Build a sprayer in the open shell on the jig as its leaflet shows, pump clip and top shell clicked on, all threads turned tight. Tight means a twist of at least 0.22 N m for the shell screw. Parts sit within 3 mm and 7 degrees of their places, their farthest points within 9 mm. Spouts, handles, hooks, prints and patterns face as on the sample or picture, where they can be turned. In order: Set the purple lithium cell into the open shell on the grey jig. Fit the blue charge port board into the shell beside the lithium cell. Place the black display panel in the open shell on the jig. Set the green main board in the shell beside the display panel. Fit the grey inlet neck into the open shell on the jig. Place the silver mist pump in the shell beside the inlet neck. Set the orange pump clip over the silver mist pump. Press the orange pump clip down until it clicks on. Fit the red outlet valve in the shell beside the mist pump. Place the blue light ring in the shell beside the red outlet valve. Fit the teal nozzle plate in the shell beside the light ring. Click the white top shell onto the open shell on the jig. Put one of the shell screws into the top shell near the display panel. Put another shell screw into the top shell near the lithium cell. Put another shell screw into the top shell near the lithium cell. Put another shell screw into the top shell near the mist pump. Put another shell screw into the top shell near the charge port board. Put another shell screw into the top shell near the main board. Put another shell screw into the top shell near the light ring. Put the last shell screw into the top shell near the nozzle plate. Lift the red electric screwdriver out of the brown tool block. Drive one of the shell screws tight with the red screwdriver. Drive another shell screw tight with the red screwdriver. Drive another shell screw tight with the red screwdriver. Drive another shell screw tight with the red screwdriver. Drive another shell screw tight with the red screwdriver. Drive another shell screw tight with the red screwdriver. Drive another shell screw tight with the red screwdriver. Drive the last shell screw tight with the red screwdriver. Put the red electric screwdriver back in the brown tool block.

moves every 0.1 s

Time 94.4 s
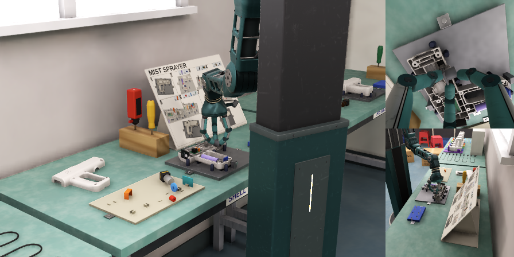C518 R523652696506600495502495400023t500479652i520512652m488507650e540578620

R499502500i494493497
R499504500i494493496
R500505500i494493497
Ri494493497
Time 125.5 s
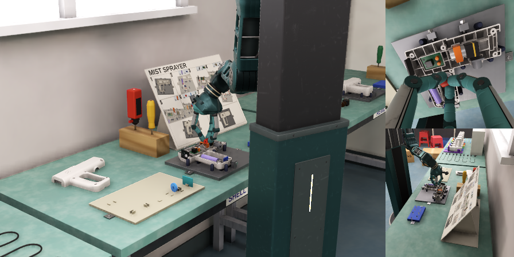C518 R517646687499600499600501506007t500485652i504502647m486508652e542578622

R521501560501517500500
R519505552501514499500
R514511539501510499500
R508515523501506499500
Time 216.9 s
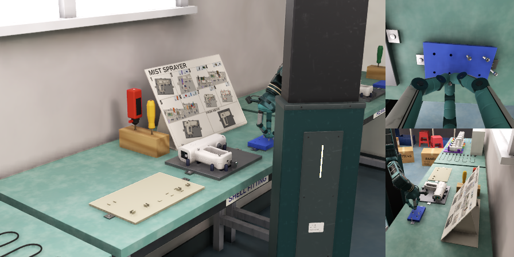C518 R574654723500600500590500544000t500493652i507504652m493504652e590580667

R500486500
R500495500500500500500
R500499500
hold
hold
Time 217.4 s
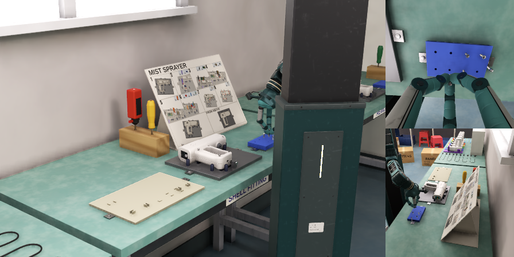C518 R574651723500600500590500544000t500493652i507504652m493504652e590580666

R494492498
R485484494
R468484487
R453489480
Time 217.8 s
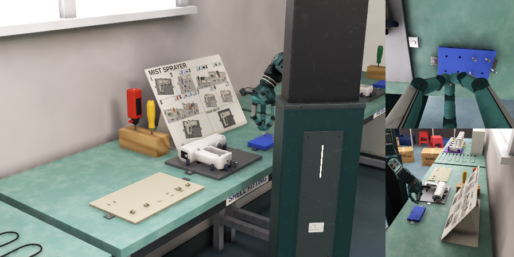C518 R566646719500600500590500544000t500493652i507504652m493504652e591580663

R443492476500501500500
R440493475
R439494475500501501500
R439493475
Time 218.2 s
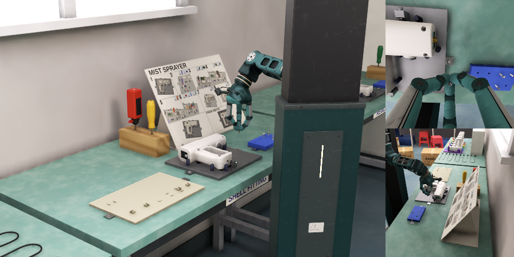C518 R542643708501600500590499543000t500493652i507504652m493504652e595579661

R439493475500501502500
R439493475
R440494475500501501500
R442496477499501501500
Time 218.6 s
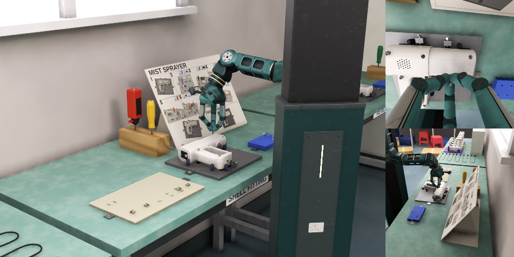C518 R518640698501600501591499542000t500493652i507504652m493504652e590580669

R453503481499501501500
R466509487
R482512493
R494511498
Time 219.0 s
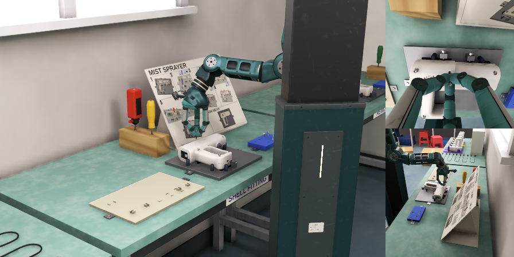C518 R506644693501600500591499541000t500493652i507504652m493504652e581579673

R501508500
R501505500
R500504500
R499504500
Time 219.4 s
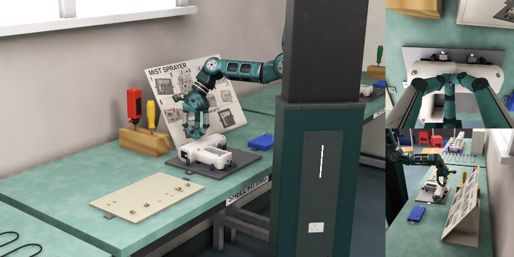C518 R506646693500600500591500541000t500493652i507504652m493504652e581579673

R500503500t500505496i494497497m506497497
hold
hold
hold
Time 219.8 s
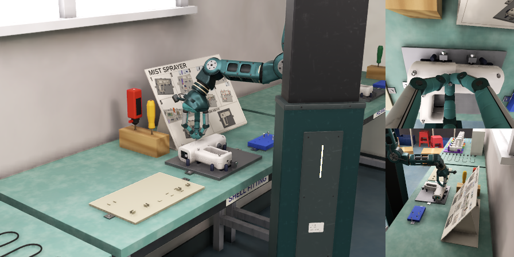C518 R506646693500600500591500541000t500493651i507504652m493504652e581579673

R500499500
R501497500
R501497500
hold
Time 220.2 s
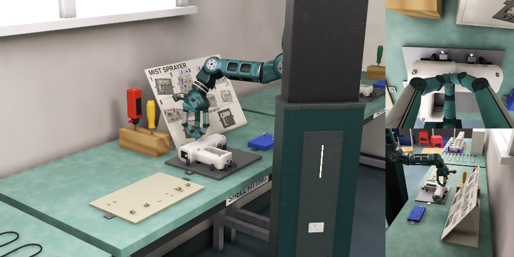C518 R506645693500600500591500541000t500493651i507504652m493504652e582579673

R501502499
R500505499
R500505500
hold
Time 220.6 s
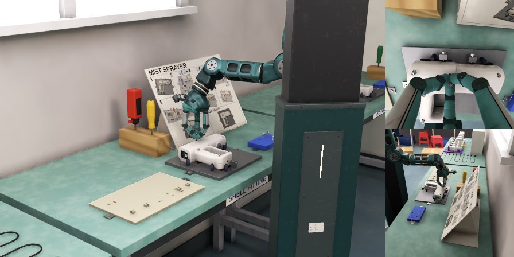C518 R506646692500600500591500541000t500494651i507504652m493504652e582579673

hold
hold
R501499500t500504499i493497497m506497497
R501497500
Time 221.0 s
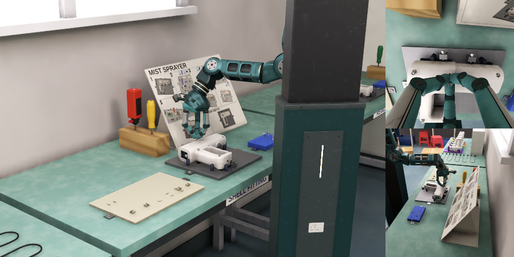C518 R506646692500600500591500541000t500493651i507504652m493504652e582579673

R499497500
R498498501
R498502501
R499505501
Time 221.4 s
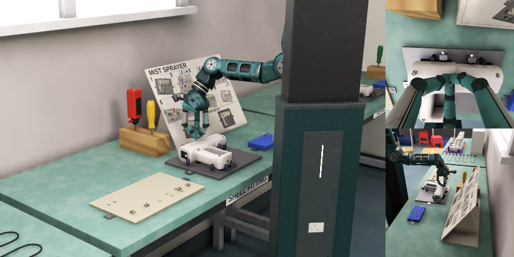C518 R506646693500600500591500541000t500493652i507504652m492504652e581579673

R500504500
R500502500
hold
hold
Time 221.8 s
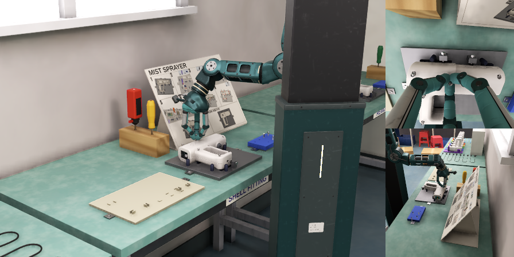C518 R506647693500600500591500541000t500493652i507504652m492504652e581579673

R500496500i493497496m507497497
R500494500i493497496m507497497
R501495500i493497497m507497497
R502499500i493498497m507497497
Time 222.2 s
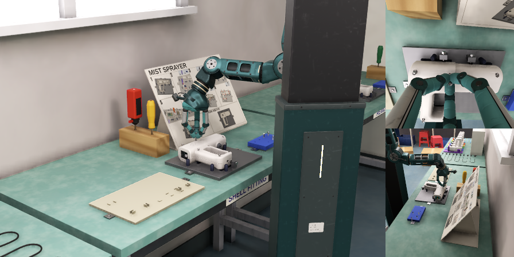C518 R506645693500600500591500541000t500493652i507504653m493504652e581579673

R501503500i493498496m507497496
R501506500i493497496m507497497
Ri493497496m507497496
Ri493497496m507497496
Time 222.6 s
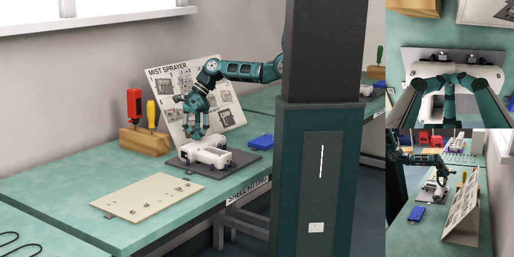C518 R506647693500600500591500541000t500493652i507504652m493504652e581579673

Ri493498496m507497496
Ri493497496m507497496
Rt500504498i494498497m505498497
Rt500501499i498499499m502499499
Rt500499500i501500500m499500500
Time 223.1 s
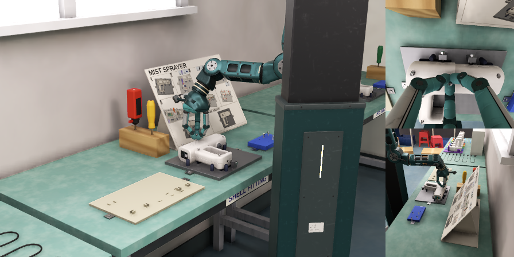C518 R506647693500600500591500541000t500493652i507504652m492504652e581579673

Rt500499500i501501500
Rt500498500i502501500m498501500
Rt500497500i502501500m498501500
Rt500495500i504502500m496502500
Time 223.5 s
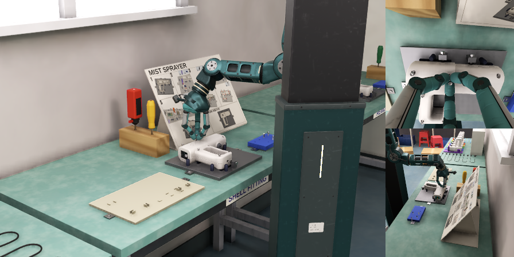C518 R506647693500600500591500541004t500490652i509505652m491505652e581579673

hold
Rt500497500
hold
hold
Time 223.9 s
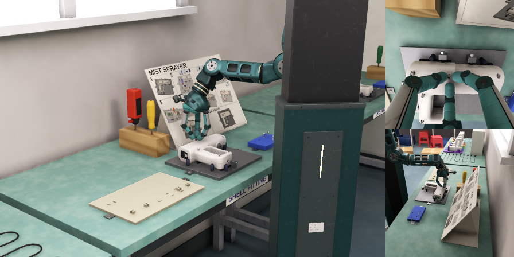C518 R506647693500600500591500541012t500486652i512507652m488507653e581579673

R500495500
R502490502
R513489508
R526491515
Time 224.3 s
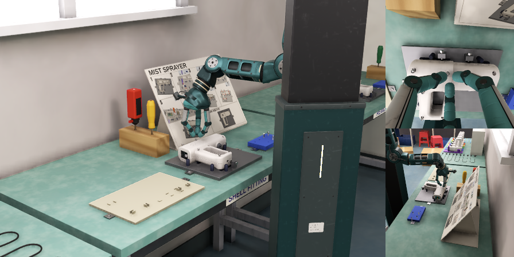C518 R508644694500600500591500541012t500486652i512507652m487507653e583579672

R540496523500499500500
R550502529
R555506532500498500500
R555507533
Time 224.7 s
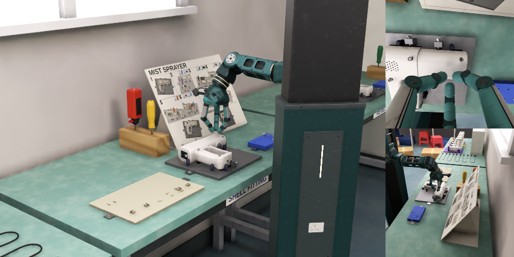C518 R527644705499600499590501543012t500486652i512507652m487507653e591580668

R554507533501498499500
R554508532501498499500
R555508532500497499500
R555507533500497498500
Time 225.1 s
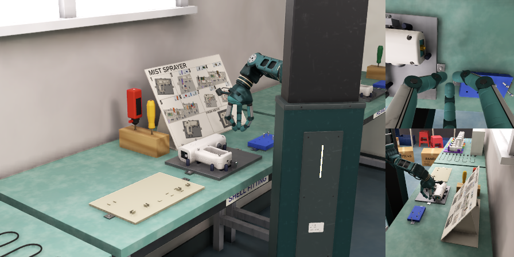C518 R548646719499600500589501545012t500486652i512507652m487507653e591580667

R556507534
R556507534501498499500
R555508534500498499500
R554509533500498498500
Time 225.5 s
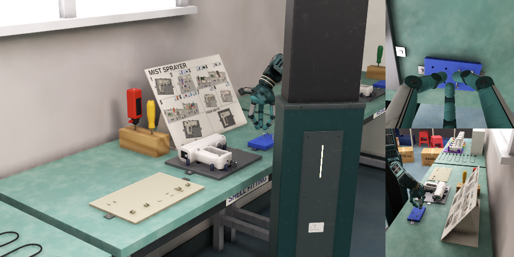C518 R570649733499600500588501548012t500486652i512507652m487507653e590579676

R546514528500498498500
R535519521
R520520512
R508517505
